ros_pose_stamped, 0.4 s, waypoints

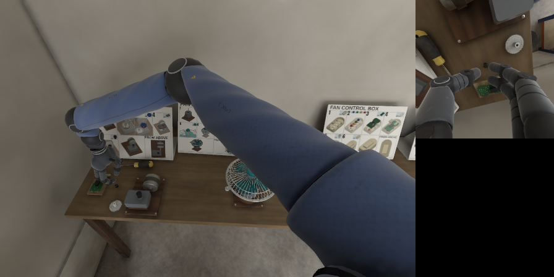R 773 294 102, 1 3 -100, -78 62 1, 15, tips 0 -20 175, 15 17 177, -15 17 177. Base. Camera 139 -19 896, 69 -16 -71, -23 -97 0
pose: {position: {x: 0.7725, y: 0.2945, z: 0.1020}, orientation: {x: -0.435, y: 0.900, z: 0.012, w: 0.011}}
gripper: {position: 0.0148}
thumb: {thumb_x: 0.0000, thumb_y: -0.0200, thumb_z: 0.1752}
index: {index_x: 0.0152, index_y: 0.0173, index_z: 0.1771}
middle: {middle_x: -0.0152, middle_y: 0.0174, middle_z: 0.1769}
base: {forward: 0.0000, left: 0.0000, turn_left: 0.000}

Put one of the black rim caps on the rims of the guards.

pose: {position: {x: 0.7759, y: 0.3078, z: 0.0760}, orientation: {x: -0.462, y: 0.887, z: 0.006, w: -0.006}}
gripper: {position: 0.0210}
thumb: {thumb_x: 0.0000, thumb_y: -0.0225, thumb_z: 0.1769}
index: {index_x: 0.0152, index_y: 0.0208, index_z: 0.1782}
middle: {middle_x: -0.0152, middle_y: 0.0209, middle_z: 0.1779}
